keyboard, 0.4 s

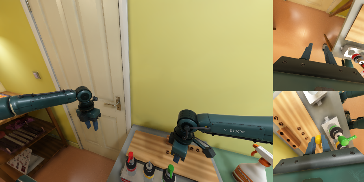R 180 437 246, 1 100 0, -57 0 -82, 20. L -247 398 379, 0 100 1, 95 0 -30, 40. Base. Camera 588, 0 42 91, 100 0 0

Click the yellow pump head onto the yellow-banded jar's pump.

R> a33 r19 s5 q35 x11
